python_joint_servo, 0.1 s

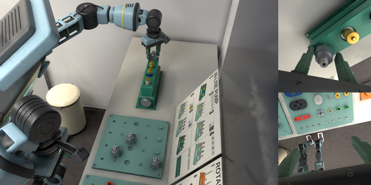R joints 151 52 -86 103 -61 114 -123, 423 -280 378, 0 0 -100, 0 -100 0, 110. L joints 128 63 -105 64 96 -88 -50, 544 571 133, 0 1 -100, -76 -65 -1, 46. Torso joints 403. Base. Camera 675 -589 982, -13 71 -69, 99 17 -1
right.servo_j([2.632, 0.912, -1.508, 1.793, -1.071, 1.989, -2.139])
right.gripper.move(0.110)
left.servo_j([2.243, 1.106, -1.833, 1.112, 1.675, -1.537, -0.874])
left.gripper.move(0.046)
torso.move(0.403)
base.move(0.000, 0.000, 0.000)

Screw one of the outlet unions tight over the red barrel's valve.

left.servo_j([2.258, 1.099, -1.861, 1.104, 1.691, -1.534, -0.390])
